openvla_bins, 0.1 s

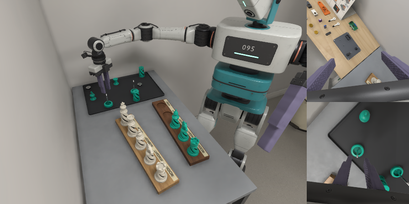R -269 -74 1046, 3 79 62, 46 -56 69, 33. L 260 99 331, -41 89 21, -91 -39 -13, 128. Camera 1506, -1 -79 -62

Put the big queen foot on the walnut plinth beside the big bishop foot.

128 129 128 128 128 128 66 128 128 128 128 128 128 255
